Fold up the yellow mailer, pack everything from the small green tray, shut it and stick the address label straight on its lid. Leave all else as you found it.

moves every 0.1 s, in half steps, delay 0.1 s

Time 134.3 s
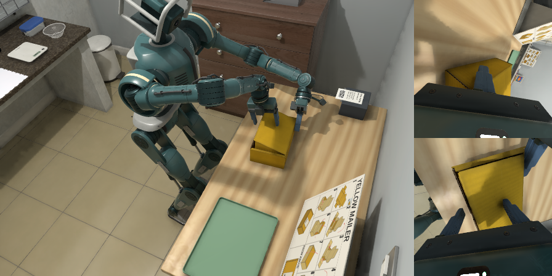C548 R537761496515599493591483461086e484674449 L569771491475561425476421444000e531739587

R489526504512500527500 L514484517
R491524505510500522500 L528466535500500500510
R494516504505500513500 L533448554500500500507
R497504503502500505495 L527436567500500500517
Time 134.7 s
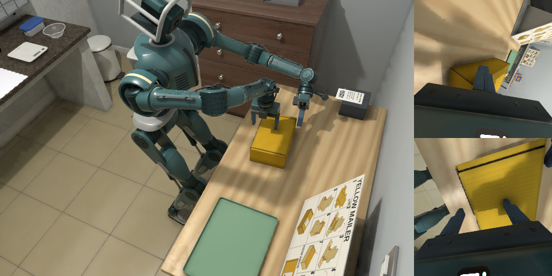C548 R536765496501600500592499460087e486680449 L574764498475561425476421443006e533736591

R498480499e497486501 L516430562
R503458493501500503483e491474496 L509430550500500500521
R508452477 L503434538
R506462466500500500482 L500446530
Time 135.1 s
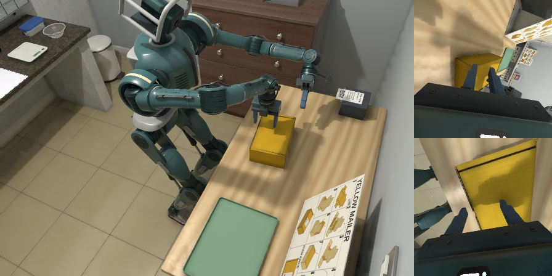C548 R536758495500600500592500460068e484677447 L576749510476561425476421444031e534731600

R506474457 L500468515
R506480457500500500481 L500490504
R507484455 L500500500
R506484457500500500481
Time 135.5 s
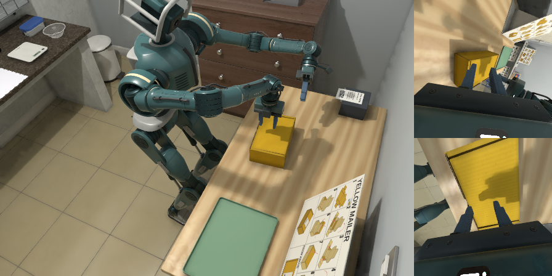C548 R538753485500600500592500460040e481675442 L576745512475561425476421444031e534729601

R506482457
R507482455499500502482
R507484455e487492485
R506484457500500500482e487492485
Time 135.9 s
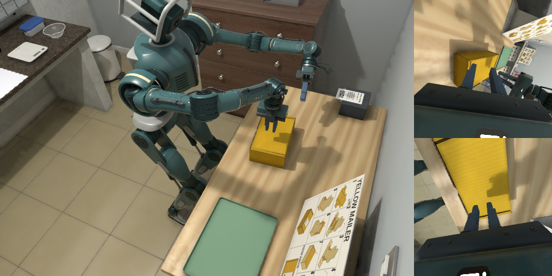C548 R539749475500600500592500460014e478674438 L576745512475561425476421444031e534729601

R506482457e485492485
R505484459
R502490475
R501498492
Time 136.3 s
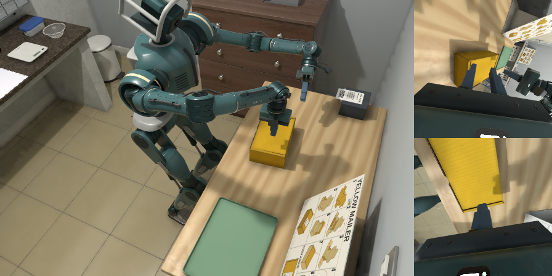C548 R540746467500600500592500460000e475673435 L576745512475561425476421444031e534729601

hold
hold
L518506513492482499500
L537512525485462495500
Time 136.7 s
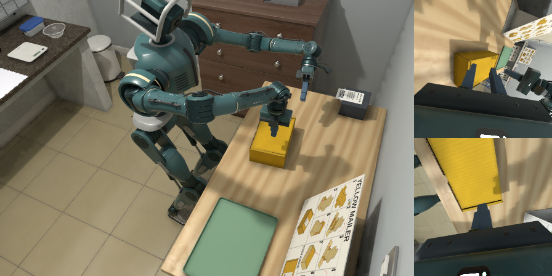C548 R540746467500600500592500460000e475673435 L578746513479560422478420444031e533730603

L546514534481454494500
L546512534481452494500
L546512534481452494500e461516557
L546512534481452494500e461514553
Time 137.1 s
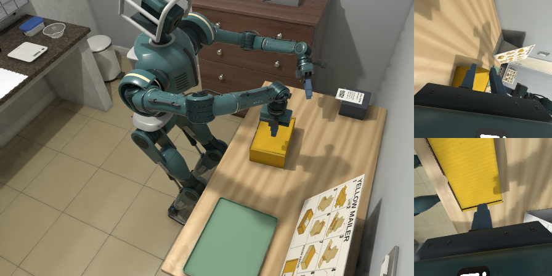C548 R540746467500600500592500460000e475673435 L588748520511549413493413451031e525735616

L547514536479452493500e463516545
L545514537479452493500
L546512540481452494500
L546512540481452494500
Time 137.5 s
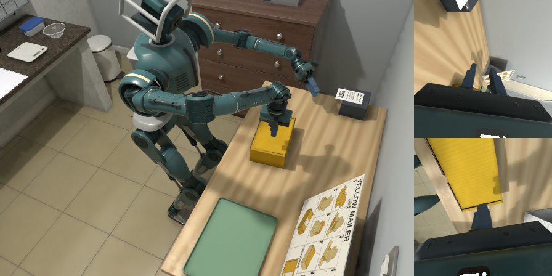C548 R540746467500600500592500460000e475674435 L598751529544535417505407463031e518738625

L548512541479452493500
L544510539479454493500
L542508538479454493500
L545510542479452493500
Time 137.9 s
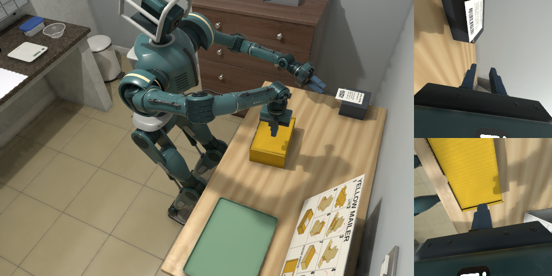C548 R540746467500600500592500460000e475674435 L607753537572520433509402481031e510749622

L547514547480450496500
L541516546482454496500
L524514530490470498500
hold
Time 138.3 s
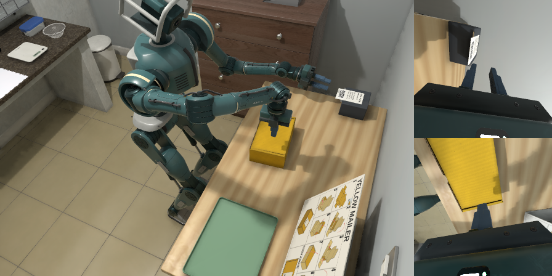C548 R540746467500600500592500460000e475674435 L614756546589510455509401495031e499765602

hold
hold
hold
hold
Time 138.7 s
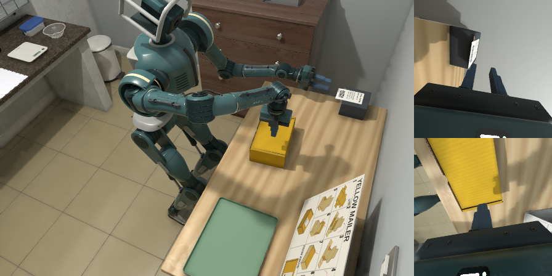C548 R540746467500600500592500460000e475674435 L615756546589510457509401495031e499766601

L512522497497500497497
L525542493497500492494
L534548489495500491500
L537538486495500491490
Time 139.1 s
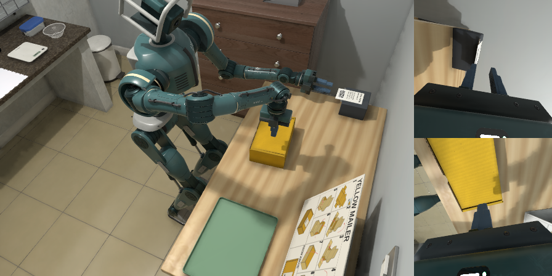C548 R540746467500600500592500460000e475674435 L619763545590505456505400498031e501765600

L537522486497500492500
L534508487498500495500
L522502490
hold
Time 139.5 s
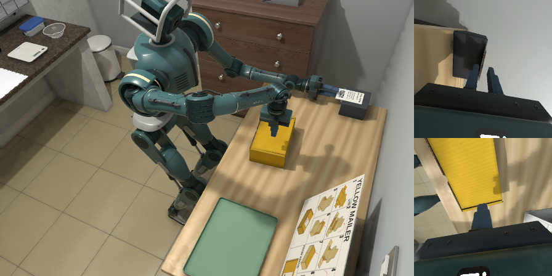C548 R540746467500600500592500460000e475674435 L626766542590501456501400500021e508761597

L500500500500500500500
L499498502498500499480
L500500500
hold
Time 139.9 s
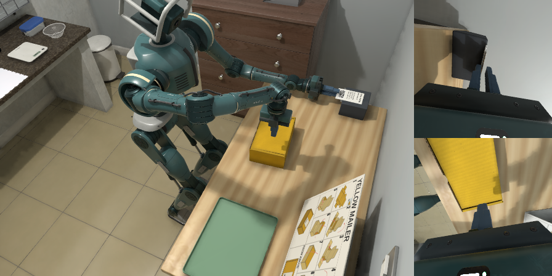C548 R540746467500600500592500460000e475674435 L626766542590500456500400500003e508761597

hold
hold
hold
hold
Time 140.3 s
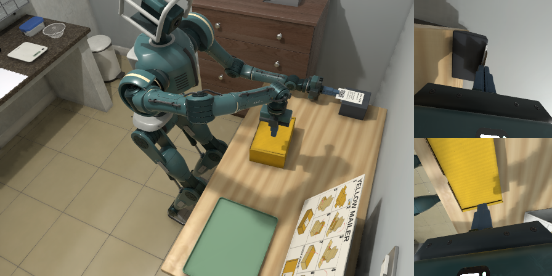C548 R540746467500600500592500460000e475674435 L626766542590500456500400500000e508761597

hold
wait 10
Le505494509
Le507492514
Le514484524
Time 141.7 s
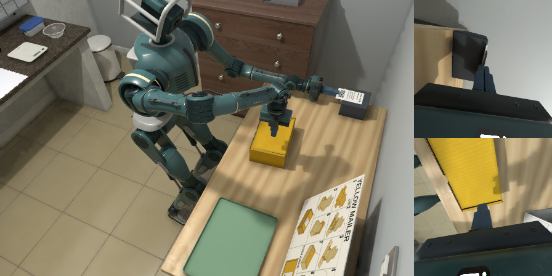C548 R540746467500600500592500460000e475674435 L626766542590500456500400500000e508761597

L496500500e518478539
L484504506502500501500e505486544
L471506520e495486561
L457506529e485484574
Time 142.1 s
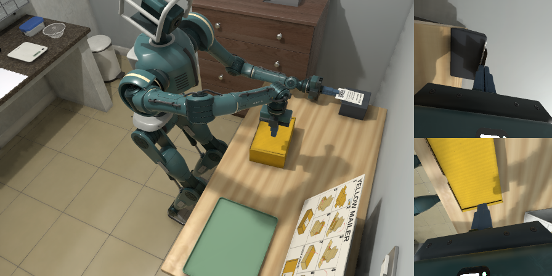C548 R540747467500600500592500460000e475674435 L625765542590498456499400501000e509759603

L445506530
L444502528
L439500528
L439498530
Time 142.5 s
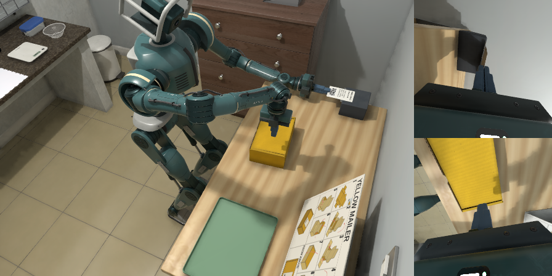C548 R540746467500600500592500460000e475674435 L614766548590500456500400500000e503756618

L440494526
L440476517
L436458507499498502500
L434444490501496503500
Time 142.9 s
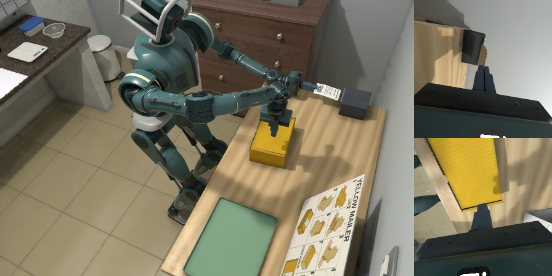C548 R540746467500600500592500460000e475673435 L600762553590501456500400500000e497750630

L435440473502496505500e519452537
L435450454502496505500e526472511
L438466437502498505500
L441484421502498505500
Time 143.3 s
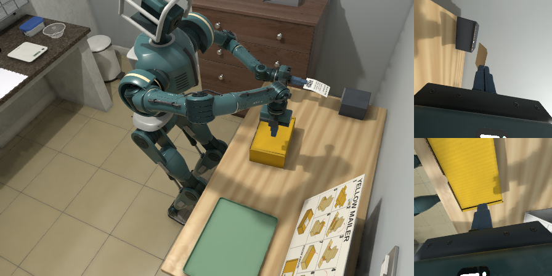C548 R540746467500600500592500460000e475674435 L586752545591505459504400498000e501745634

L442494413502498505500
L443498411504498506500e500562421
L442498413504498506500e492562413
L437500415502498505500e489554412
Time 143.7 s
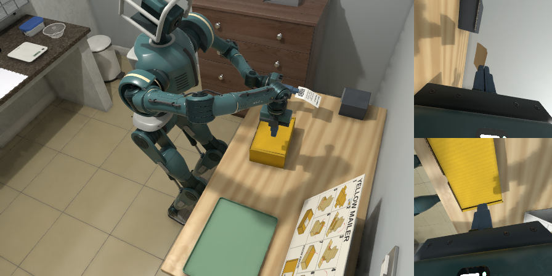C548 R540746467500600500592500460000e475674435 L573750527591510461509401496000e502757617

L433498420500496504500e486546413
L425498427
L418498437500498500500
L412500448499498497500
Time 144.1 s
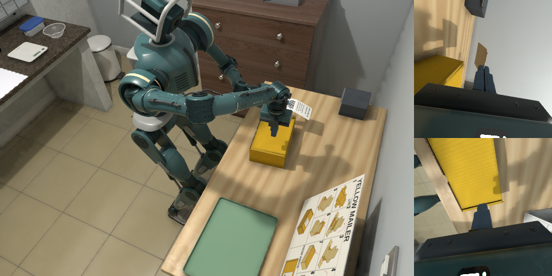C548 R540746467500600500592500460000e475673435 L558750510592513463512401496000e497766600

L414502453499496497500
L423504446499498497500
L435506438
L448508440e477510439
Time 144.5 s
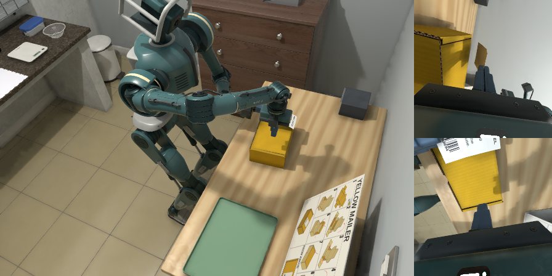C548 R540746467500600500592500460000e475673435 L541751499593511465510401496000e488772586

L457508448500500500500e483506449
L476504470
hold
L501500498
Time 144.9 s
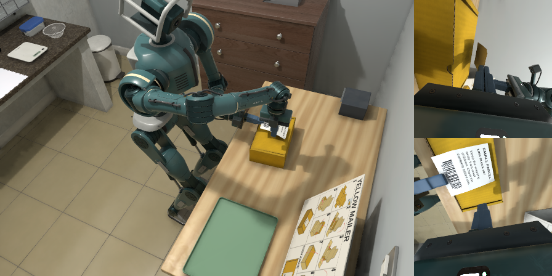C548 R540746467500600500592500460000e475674435 L533752490593511465510401496000e485773579

hold
L499500497
L495506487
L492512474
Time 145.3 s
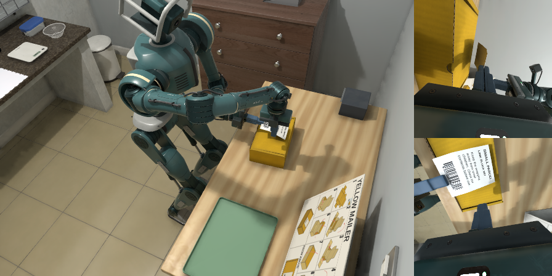C548 R540746467500600500592500460000e475674435 L533752489593511465510401496000e485773578

L493518477
R501502503 L495522487
R502514521499496497500 L497526497503500508500
R504530541499494497500 L497528501507500518500
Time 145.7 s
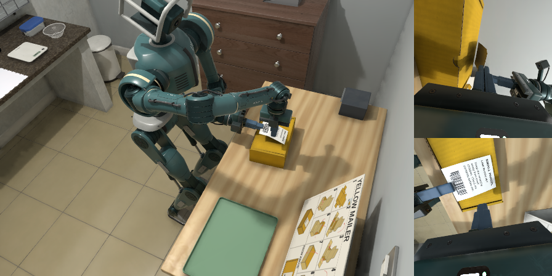C548 R540747468500600500592500460000e476674435 L532756485593512465511401496000e483773576

R506546555498494495500 L497526501510500526500
R511556555498494495500 L497524501510500526500e506496487
R507560543 L497516501507500518500e514496493
R507554525
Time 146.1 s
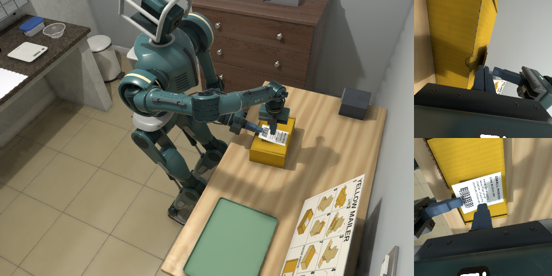C548 R542757479503600499594496465000e481679441 L531761485589530466528405490000e483772574

R504542511
R501528503e506508507
R500514500e503502503
R500512500
